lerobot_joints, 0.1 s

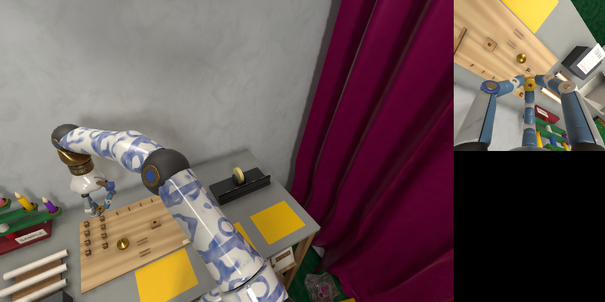R joints -11 59 39 49 -25 85 -63, 579 284 258, -15 5 -99, -19 98 8, 20, tips 0 -17 147, 16 10 147, -15 9 146. Torso joints 580. Base. Camera 16 112 857, 68 -34 -65, -45 -89 0
{"j1.pos": -10.9, "j2.pos": 59.1, "j3.pos": 38.7, "j4.pos": 49.1, "j5.pos": -25.2, "j6.pos": 84.8, "j7.pos": -62.8, "grip.pos": 14, "thumb_x.pos": 0.0, "thumb_y.pos": -17.5, "thumb_z.pos": 146.6, "index_x.pos": 16.4, "index_y.pos": 10.0, "index_z.pos": 147.0, "middle_x.pos": -14.5, "middle_y.pos": 8.7, "middle_z.pos": 146.2, "t1.pos": 579.8, "forward.pos": 0.0, "left.pos": 0.0, "turn_left.pos": 0.0}

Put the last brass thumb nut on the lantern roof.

{"j1.pos": -11.0, "j2.pos": 59.1, "j3.pos": 38.7, "j4.pos": 49.0, "j5.pos": -25.2, "j6.pos": 84.9, "j7.pos": -62.8, "grip.pos": 3, "thumb_x.pos": 0.0, "thumb_y.pos": -10.5, "thumb_z.pos": 143.7, "index_x.pos": 6.6, "index_y.pos": 3.3, "index_z.pos": 142.2, "middle_x.pos": -7.0, "middle_y.pos": 5.8, "middle_z.pos": 143.0, "t1.pos": 579.8, "forward.pos": 0.0, "left.pos": 10.1, "turn_left.pos": 0.0}
